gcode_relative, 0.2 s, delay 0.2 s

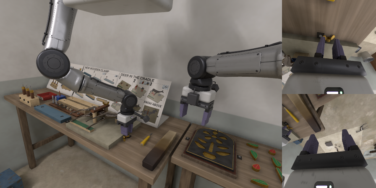R 109 -264 240, 0 0 -100, -21 -98 0, 70. L 132 44 53, 0 1 -100, -100 1 0, 25. Base. Camera -399 -341 467, 82 48 -31, 52 -85 6

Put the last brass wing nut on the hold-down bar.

T2 G91 G1 X0.5 Y-0.4 Z-6.8 A0.3 B0.0 C-0.2 S24.8
